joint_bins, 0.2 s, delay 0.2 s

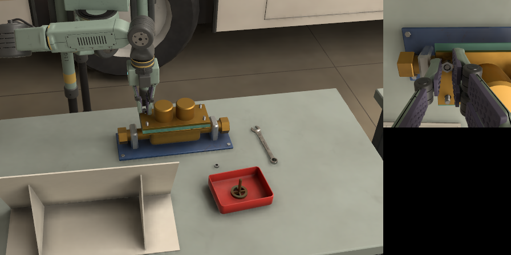R joints 42 112 -66 122 -59 97 -102, 539 160 125, 0 0 -100, -16 99 0, 12. Torso joints 603. Base. Camera 1814 241 1130, -76 3 -65, 2 100 3

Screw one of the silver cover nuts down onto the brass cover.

129 129 128 128 129 126 209 16 128 128 128 128
